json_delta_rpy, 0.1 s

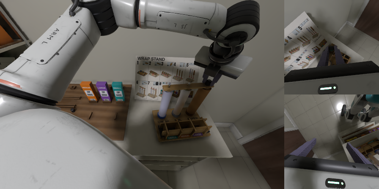R 341 -390 312, 0 0 -100, 0 100 0, 128. L 581 -11 271, 54 -11 -83, -21 -98 0, 21. Base. Head 34 45. Camera 138 46 525, 59 39 -71, 56 -83 0

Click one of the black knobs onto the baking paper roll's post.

{"left": {"grip": 0.26}}
